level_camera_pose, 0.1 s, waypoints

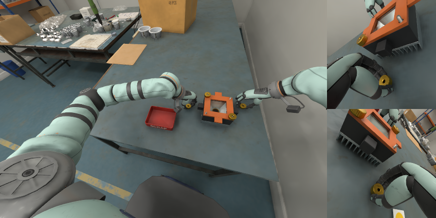R 324 447 294, 0 100 0, -84 0 54, 20, tips 12 24 104, 17 57 105, 3 56 104. L 75 447 311, 0 100 0, -90 0 -44, 20, tips 14 -24 104, 18 -56 105, 4 -56 105. Base. Camera 465, -9 82 56, 99 11 0
R581612323500600500416500554020t500500500i500500500m500500500 L519612328500600500410500456020t500500500i500500500m500500500 B500500500

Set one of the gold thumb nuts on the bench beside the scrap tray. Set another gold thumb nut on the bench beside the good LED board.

R581613323499600500417500555006t502514496i500490498m500497499 L519613328500600500410500456006t501487496i500509498m500506498 B501501500
